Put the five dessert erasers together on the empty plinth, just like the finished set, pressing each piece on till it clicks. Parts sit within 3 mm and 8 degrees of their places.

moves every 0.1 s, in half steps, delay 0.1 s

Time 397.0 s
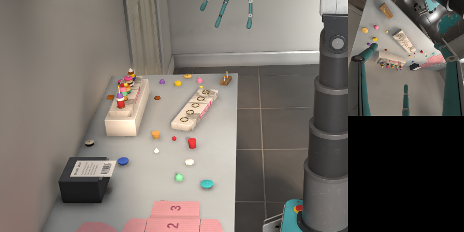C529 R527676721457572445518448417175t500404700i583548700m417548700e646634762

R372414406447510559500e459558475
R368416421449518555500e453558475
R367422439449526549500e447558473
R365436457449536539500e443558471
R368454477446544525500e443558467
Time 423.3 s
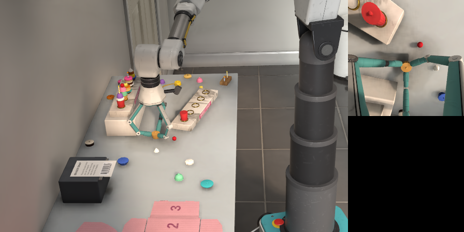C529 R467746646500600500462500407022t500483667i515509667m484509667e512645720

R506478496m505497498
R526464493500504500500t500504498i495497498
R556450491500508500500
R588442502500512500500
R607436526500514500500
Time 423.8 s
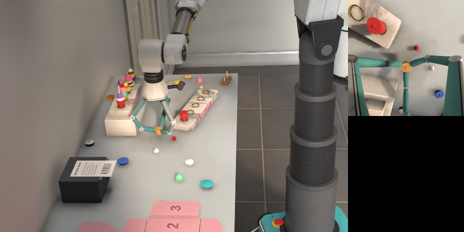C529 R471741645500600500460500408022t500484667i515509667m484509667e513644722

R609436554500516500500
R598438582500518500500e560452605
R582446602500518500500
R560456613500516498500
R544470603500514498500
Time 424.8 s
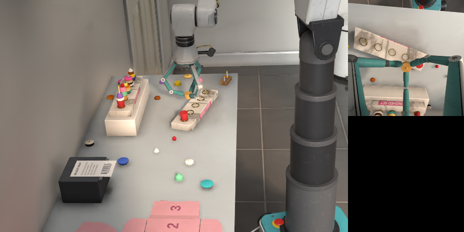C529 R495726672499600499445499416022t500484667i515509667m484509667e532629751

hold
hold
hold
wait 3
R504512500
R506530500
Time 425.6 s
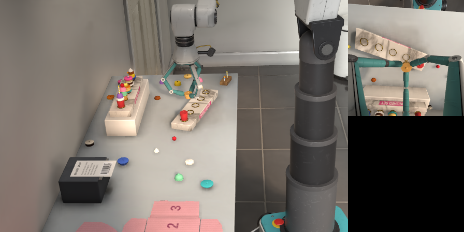C529 R495726672500600500445500417022t500484667i515509667m484509667e532629751

R506550500
R506560500
R504556500
R502546500
R502530498
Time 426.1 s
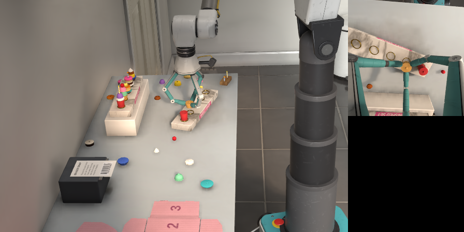C529 R496737672500600500445500417022t500484667i515509667m484509667e533633749

R500518498
R502510498
R502506500
hold
hold
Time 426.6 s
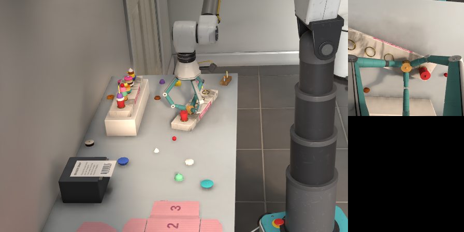C529 R496740672500600500445500417022t500484667i515509667m484509667e533635748

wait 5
Rt500503499i495496497m506497497
hold
hold
Rt500502499i497498499m503498499
R502498498t500500499i499500500m500500501
Rt500499500i501501500m499500500
Rt500498500i501501500m498501500
Rt500498500i502501500m498501500
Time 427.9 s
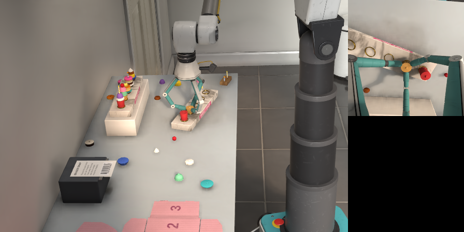C529 R496740672500600500445500417026t500481667i517510667m483510667e533635748

Rt500497500i502501500m497501500
Rt500496500i503502500m498501500
hold
hold
Rm499500500
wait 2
R502496498
R502492498
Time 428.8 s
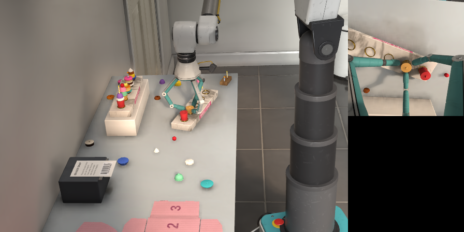C529 R496740672500600500445500417033t500477667i520512667m480511667e533635748

R502482498
R502468496
R504458476t500494500i505503500m495503500
R507452440
R508456402500502500500e459528453
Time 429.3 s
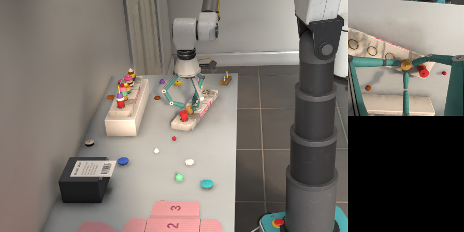C529 R496736671500600500445500417040t500473667i523513667m477513667e532634748

R511466370e447548427
R513478354500504500500e442560407
R515488346e444566391
R515496346e448566383
R515500344500502500500e454562375
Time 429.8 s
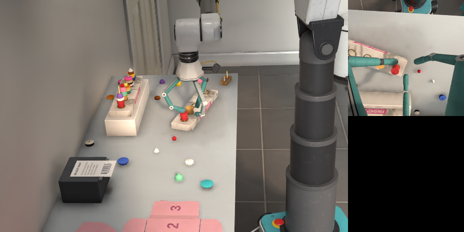C529 R498731645500600500443500418045t500471667i525515667m475514667e521646729

R513502344e459556371
R515504344500504500500e465550365
R515508344
R515512346
R515516346498502500500
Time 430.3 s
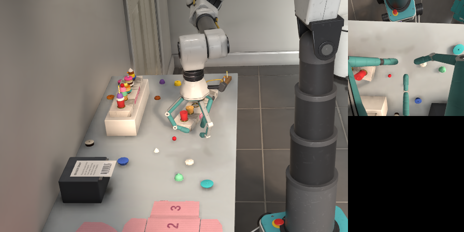C529 R500732618500600500442500419045t500471667i525515667m475514667e515655707

R515518346498504502500
R515522350
R513526358e503512366
R512528382500502500500e506504388
R508528412
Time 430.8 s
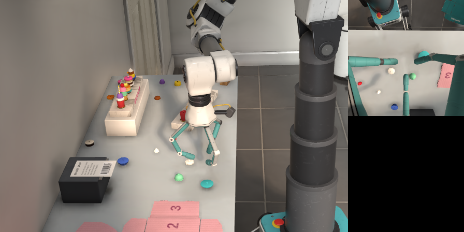C529 R502736588500600500440500420045t500471667i525515667m475514667e513661678

R507524444
hold
hold
hold
hold
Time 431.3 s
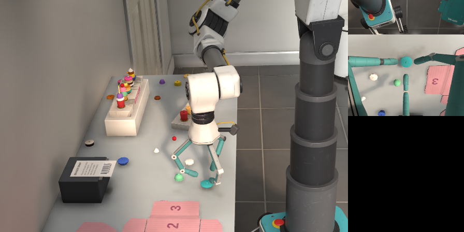C529 R503740576500600500440501420045t500471667i525515667m475514667e514661666

hold
hold
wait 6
R502516498
R502532498
R502540498
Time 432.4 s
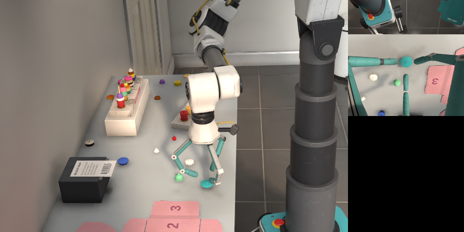C529 R503741576500600500440500420045t500471667i525515667m475514667e515661666

R502534496t500503500i498499500m502499500
R504526498t500505500i496497500m504498500
R504518498t500505500m504498500
Rt500505500i496498500m504498500
R502504498t500505500i496498500m504498500
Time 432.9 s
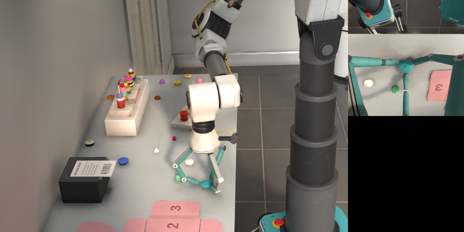C529 R503747576500600500440500420037t500476667i522512667m478513667e517662665

Rt500501500i496498500m504498500
Rt500501499i498499499m502499499
Rt500503498i497498498m503498498
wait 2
R502486502
R502472512
R501460542
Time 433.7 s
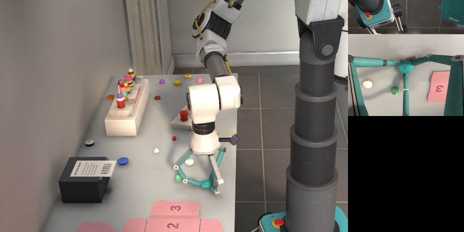C529 R503748576500600500440500420032t500478667i519511667m480512667e517663665

R500458578
R498460614500498500500e484490618
R497460634e487484636
R497462644e493478644
R497464646500498500500e501472646
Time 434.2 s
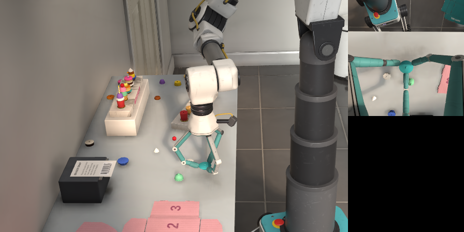C529 R503740591500600500440500420032t500478667i519511667m480512667e514661682

R499466648502496500500
R499468648
R499470648
R499472648502498500500
R499472648
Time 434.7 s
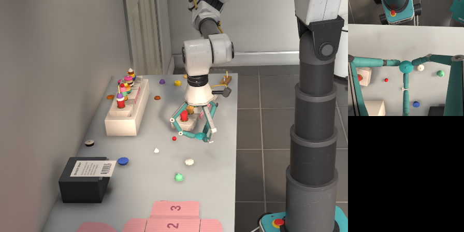C529 R502734621500600500442499419032t500478667i519511667m480512667e517655711

R499474648500496500500
R497476648e547418633
R497476648
R497478648502498500500
R499480648
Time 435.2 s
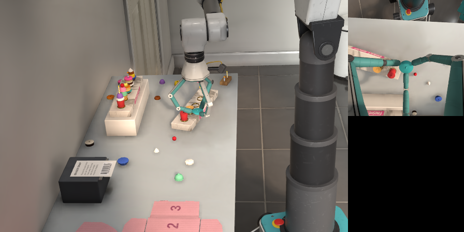C529 R501729650500600499443499418032t500478667i519511667m480512667e525642737

R499486642502498498500
R499492632
R498500604502498500500
R499508574
R501508540
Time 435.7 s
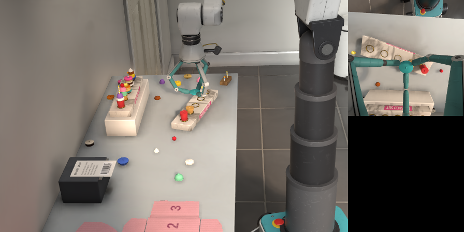C529 R501727680500600500444500417032t500478667i519511667m480512667e539623757

hold
hold
R502498500
hold
hold
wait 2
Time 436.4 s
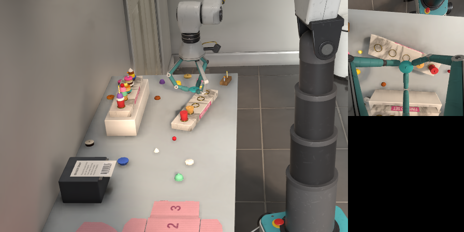C529 R500728683500600501445500417032t500478667i519511667m480512667e540622758

hold
R504512498
R504530500m503497498
R504550500
R504558500
R502556500
R502544498
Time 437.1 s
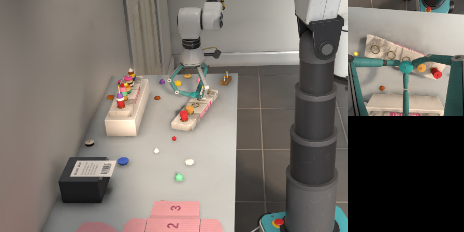C529 R501735684500600501445501417032t500478667i519511667m480511667e540625757

R502530498
R502518498
R502510498498500500500
R502506498
hold
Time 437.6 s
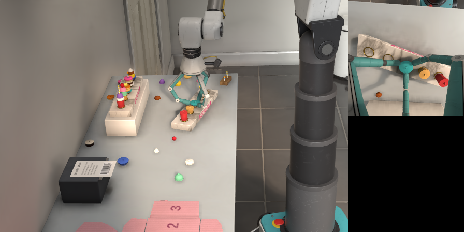C529 R501741684500600500445500417032t500478667i519511667m480511667e540629755

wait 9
Rt500501500i499499500m502499500
Rt500500499i499500500m501500500
Rt500499500i501500500m499500500
Rt500498500i502501500m498501500
Rt500498500i502501500m498501500
Rt500497500i502502500m497501500
Rt500497500i502502500m498501500
Ri502501500m499501500
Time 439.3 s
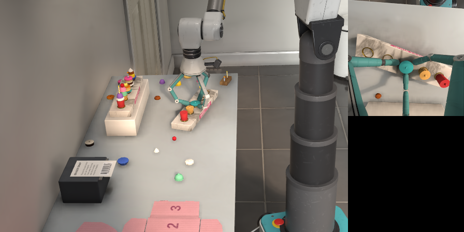C529 R501742684500600500445500417039t500474667i522513667m477513667e540629755

hold
Rt500499500i501500500
R502494498
R502490498
R502482500500498500500
R502472504500496500500
R500456520500490502500t500499500i501501500m499501500
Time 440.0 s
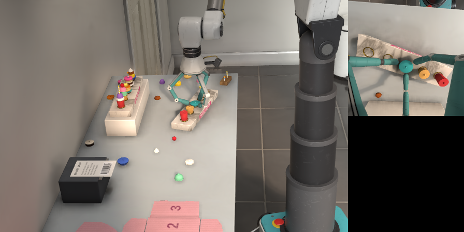C529 R501740684500600499445500416042t500472667i524514667m476513667e540628756

R495438542502484502500
R481430568502480500500
R464432591502476500500
R444444605500474500500
R432458613500472500500
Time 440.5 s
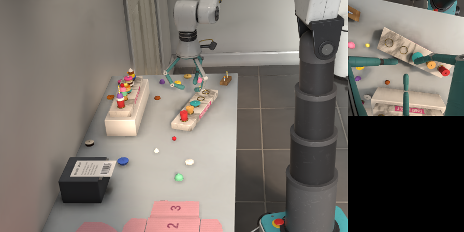C529 R497729695500600500455500411044t500471667i525515667m475514667e543618761

R420470614500470500500
R412480610500470500500
R404490604500470500500
R398496600500472500500e476494492
R394506594500472500500e464506485
